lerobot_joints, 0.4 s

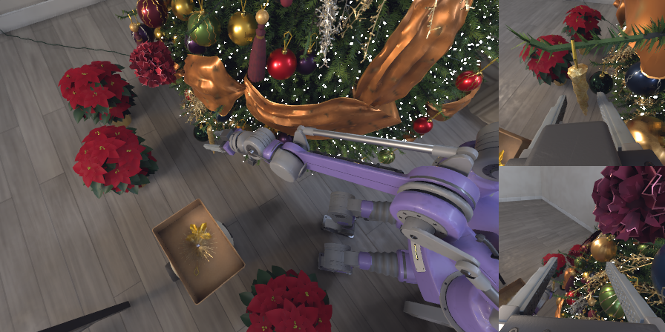R joints 14 -23 35 25 15 148, 393 -242 1285, 89 -13 -43, -8 -99 13, 80. L joints -25 56 121 -14 32 12, 681 -161 597, 70 -24 -67, -33 -94 -1, 50. Torso joints 138. Camera 504 213 1356, 4 -38 -93, -97 -22 5
{"right_j1.pos": 14.0, "right_j2.pos": -23.4, "right_j3.pos": 34.6, "right_j4.pos": 24.8, "right_j5.pos": 15.1, "right_j6.pos": 147.9, "right_grip.pos": 100, "left_j1.pos": -25.2, "left_j2.pos": 56.5, "left_j3.pos": 120.8, "left_j4.pos": -14.4, "left_j5.pos": 32.1, "left_j6.pos": 12.0, "left_grip.pos": 62, "t1.pos": 138.3}

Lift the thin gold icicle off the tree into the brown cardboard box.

{"right_j1.pos": 14.0, "right_j2.pos": -23.4, "right_j3.pos": 34.6, "right_j4.pos": 24.9, "right_j5.pos": 15.1, "right_j6.pos": 147.8, "right_grip.pos": 100, "left_j1.pos": -25.1, "left_j2.pos": 58.6, "left_j3.pos": 119.8, "left_j4.pos": -14.2, "left_j5.pos": 32.0, "left_j6.pos": 11.8, "left_grip.pos": 62, "t1.pos": 138.4}
